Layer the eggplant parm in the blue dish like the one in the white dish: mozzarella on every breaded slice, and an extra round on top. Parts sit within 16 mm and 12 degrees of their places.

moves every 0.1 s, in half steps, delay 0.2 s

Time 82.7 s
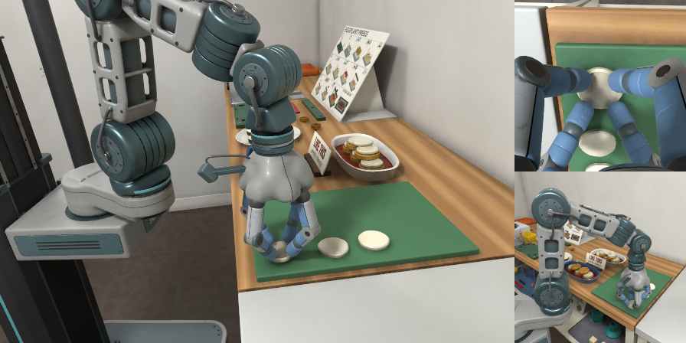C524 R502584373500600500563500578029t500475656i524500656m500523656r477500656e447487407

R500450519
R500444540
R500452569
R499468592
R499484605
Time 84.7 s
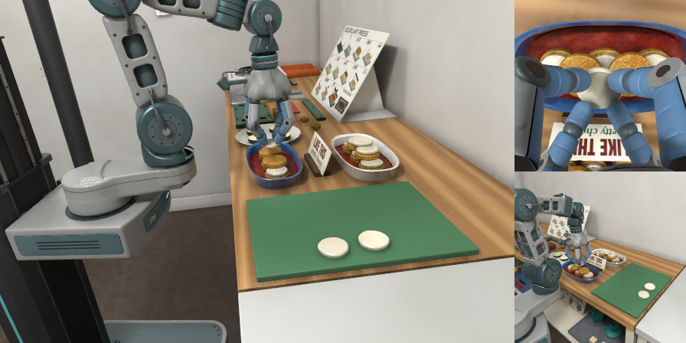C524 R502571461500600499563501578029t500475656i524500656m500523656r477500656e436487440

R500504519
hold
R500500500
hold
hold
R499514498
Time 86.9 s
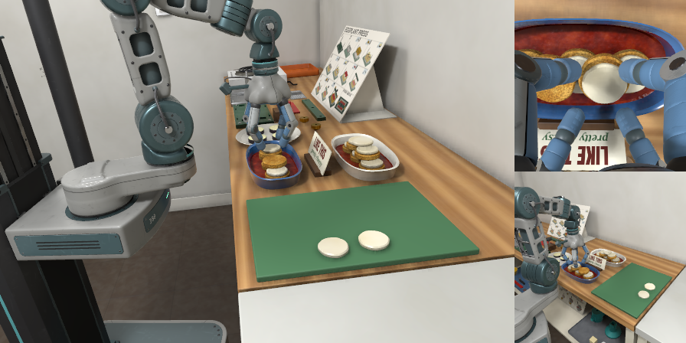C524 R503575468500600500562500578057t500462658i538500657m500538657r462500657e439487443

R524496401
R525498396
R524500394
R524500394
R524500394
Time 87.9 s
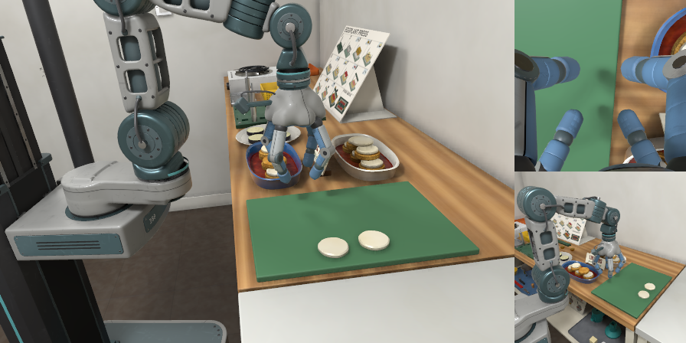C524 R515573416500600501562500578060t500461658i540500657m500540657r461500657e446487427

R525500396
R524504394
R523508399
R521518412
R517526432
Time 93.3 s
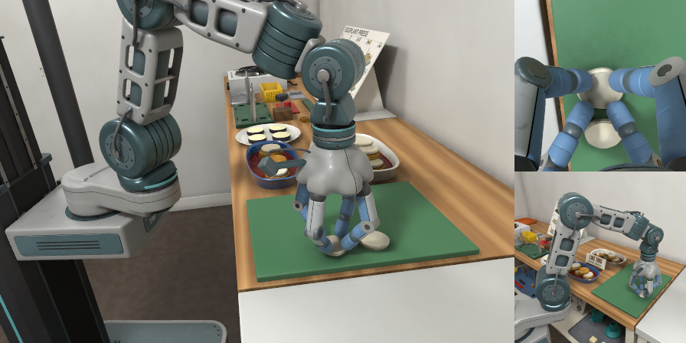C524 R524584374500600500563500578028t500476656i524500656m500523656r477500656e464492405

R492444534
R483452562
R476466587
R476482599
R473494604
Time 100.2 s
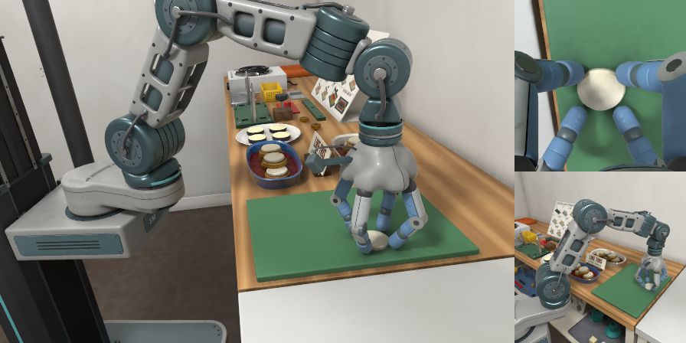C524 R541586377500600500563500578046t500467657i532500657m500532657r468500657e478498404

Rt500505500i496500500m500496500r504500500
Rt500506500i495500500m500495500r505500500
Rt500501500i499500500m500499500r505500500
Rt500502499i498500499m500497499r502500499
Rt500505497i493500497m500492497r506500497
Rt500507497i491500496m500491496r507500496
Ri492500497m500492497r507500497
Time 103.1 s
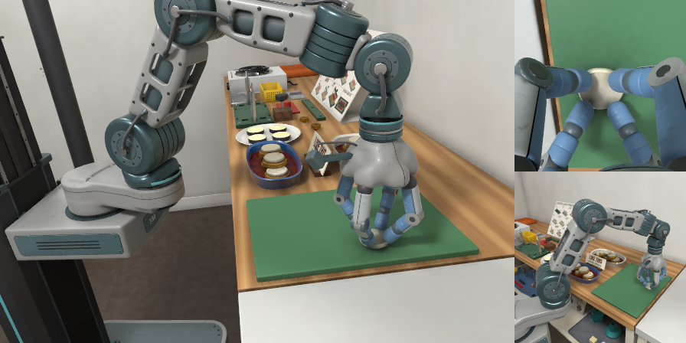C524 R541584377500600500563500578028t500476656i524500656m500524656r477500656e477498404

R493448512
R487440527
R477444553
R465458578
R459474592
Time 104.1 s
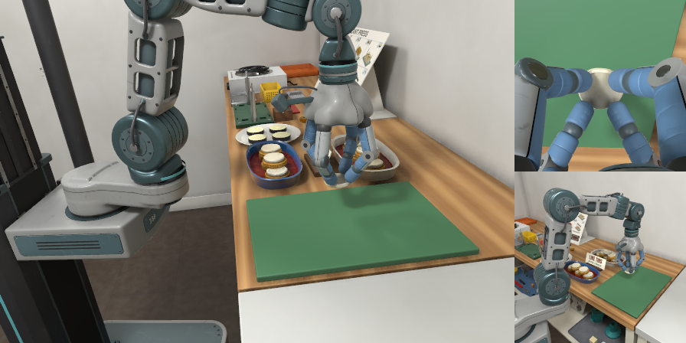C524 R529569403501600500563500578028t500476656i524500656m500524656r477500656e460488420

R457500597
R457500597
R457500597
R455500598
R457500597e464502534
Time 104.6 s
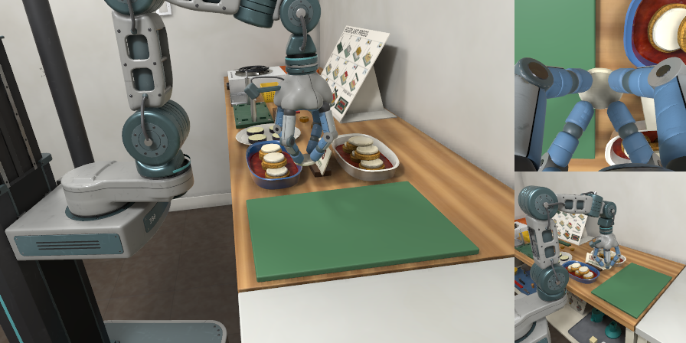C524 R518569429501600500563500578028t500476656i524500656m500524656r477500656e447486431

R458500595
R461502585
R467504569
R476506551
R484508536
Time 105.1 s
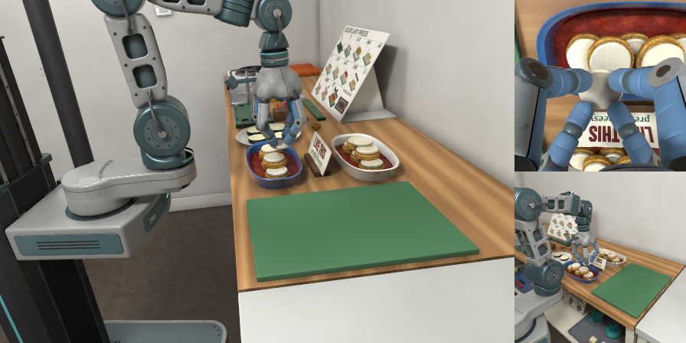C524 R507569454501600499563500578028t500476656i524500656m500524656r477500656e438487438

R493506517
hold
hold
hold
hold
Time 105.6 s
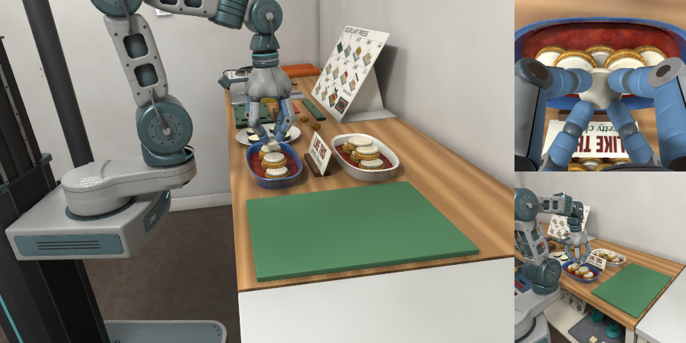C524 R503570462500600500563500578028t500476656i524500656m500524656r477500656e436487440

R500514500
R500528500
R500530500
R500520500t500505498i492500496r508500496
Rt500502499i495500498m500495498r504500498
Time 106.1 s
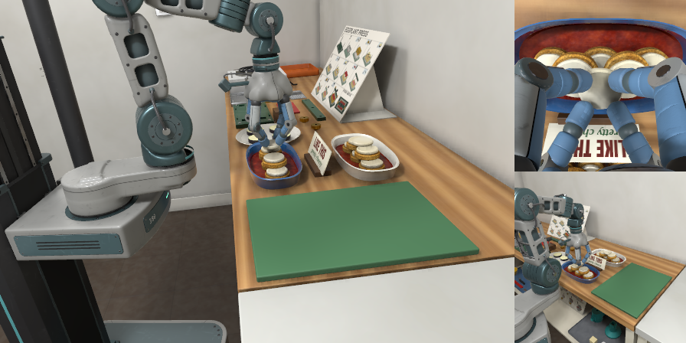C524 R503573462500600500563500578028t500476656i524500656m500524656r477500656e437487441

R500502500t500496500i502500500m500502500r497500500
Rt500493501i507500501m500507501r492500501
Rt500492501i508500501m500509501r491500501
Rt500495501m500507501
Rr497500501
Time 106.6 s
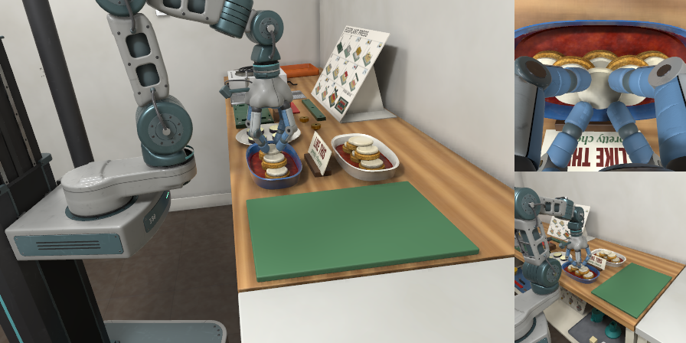C524 R503576462500600500563500578030t500475656i524500656m500524656r476500656e438487441

hold
hold
R498482501t500488500i512500500m500512500r488500500
R493462498t500476500i524500500m500524500r476500500
R476446497t500469500i531500500m500531500r469500500
R455436495
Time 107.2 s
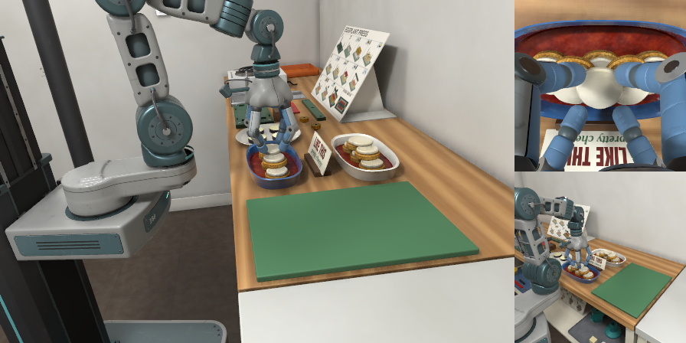C524 R503575462500600500563500578049t500466658i533500657m500533657r467500658e437487441

R433432491
R417436490
R415448490
R422460492
R439472493
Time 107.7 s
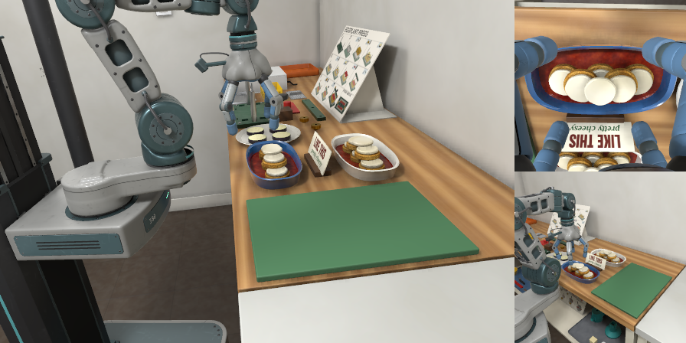C524 R490558461501600500563499578109t500436658i564500657m500564657r436500658e421492435

R458480494
R478490496
hold
hold
hold
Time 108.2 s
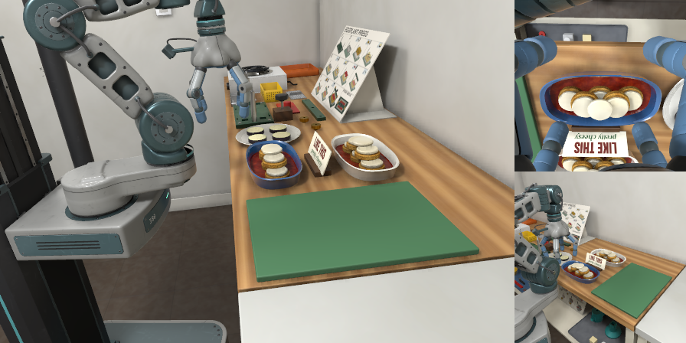C524 R476551459501600500563499578110t500435658i564500657m500564657r436500658e410498431

hold
hold
hold
hold
hold
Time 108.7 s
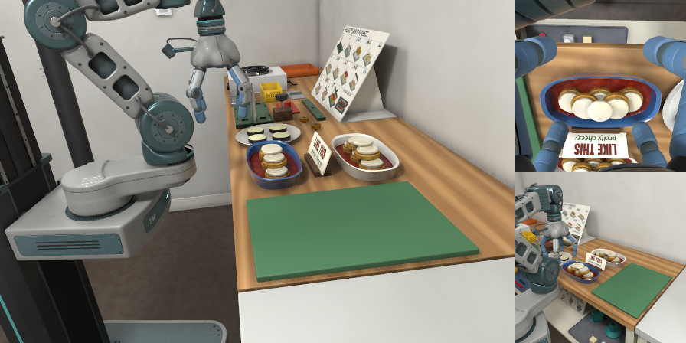C524 R476551459500600500563500578110t500435658i564500657m500564657r436500658e410498431

hold
hold
hold
hold
hold
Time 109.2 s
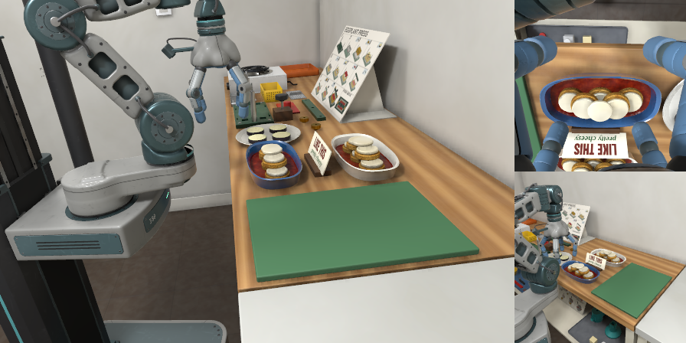C524 R476551459500600500563500578110t500435658i564500657m500564657r436500658e410498431

done
